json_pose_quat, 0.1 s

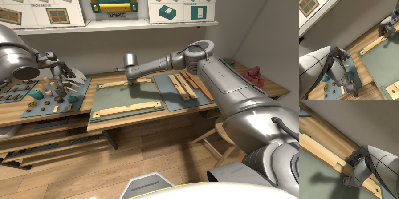R 787 -14 36, 0 2 -100, 100 2 0, 51, tips 13 17 134, 25 85 135, 7 84 135, -12 84 131. L 614 279 200, 0 0 -100, -100 0 0, 104, tips 9 10 133, 25 -112 135, 6 -113 135, -11 -113 131. Base. Head -13 46. Camera 135 -17 494, 67 -16 -72, -23 -97 0
{"right": {"position": [0.787, -0.014, 0.036], "rotation": [0.007, -0.700, -0.714, -0.007], "gripper": 0.051, "thumb": [0.013, 0.017, 0.134], "index": [0.025, 0.085, 0.135], "middle": [0.007, 0.084, 0.135], "ring": [-0.012, 0.084, 0.131]}, "left": {"position": [0.614, 0.279, 0.200], "rotation": [0.001, 0.707, -0.707, -0.001], "gripper": 0.104, "thumb": [0.009, 0.010, 0.133], "index": [0.025, -0.112, 0.135], "middle": [0.006, -0.113, 0.135], "ring": [-0.011, -0.113, 0.131]}, "base": [0.000, 0.000, 0.000], "head": [-0.230, 0.800]}

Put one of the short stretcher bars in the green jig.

{"right": {"position": [0.787, -0.014, 0.045], "gripper": 0.049, "thumb": [0.014, 0.017, 0.134], "index": [0.025, 0.084, 0.135], "middle": [0.007, 0.083, 0.135]}}
